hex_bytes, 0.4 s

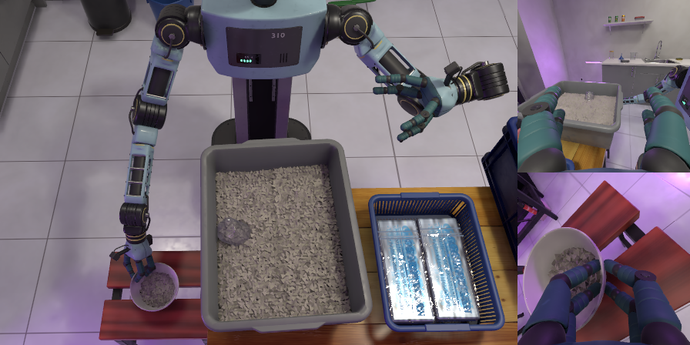R -375 1420 445, -4 83 -56, -76 34 55, 0, tips 18 -9 130, 19 6 130, -19 5 130, -19 -10 129. L 281 784 607, -96 7 -25, -25 3 97, 112, tips 19 66 131, 19 -66 131, -19 -66 131, -19 66 131. Camera 1921, 0 87 50, 100 0 0

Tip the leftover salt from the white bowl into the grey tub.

82A7D47A8800800800FFF8008008008007F37F38007F37F38008077F385E8017F6800800800000800800800800800800800800800800800800
